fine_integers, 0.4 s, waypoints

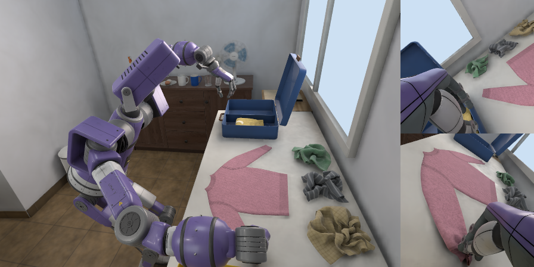R 599 -310 21, 0 0 -100, 21 98 0, 0, tips 13 48 124, 22 46 124, 1 51 127, -13 46 122. L 439 338 282, 0 0 -100, -100 7 0, 21, tips 15 -28 124, 21 -64 126, 4 -65 126, -13 -65 122. Base. Camera 589 -750 690, -23 84 -49, 97 22 -7
59889,-30975,2071,-3259,-31244,21,0,1283,4768,12387,2162,4592,12420,118,5068,12667,-1272,4647,12185,43919,33795,28239,-21377,22978,36,2120,1510,-2840,12424,2085,-6445,12558,401,-6475,12568,-1265,-6519,12178,0,0,0

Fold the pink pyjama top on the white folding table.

60530,-28369,6271,-2983,-31200,264,0,2024,8234,10465,1783,2619,11394,518,3568,11867,-1272,4739,12150,43890,33828,28255,-21340,22952,40,2116,1530,-2912,12416,2085,-6522,12525,403,-6496,12588,-1268,-6584,12181,9,33,1
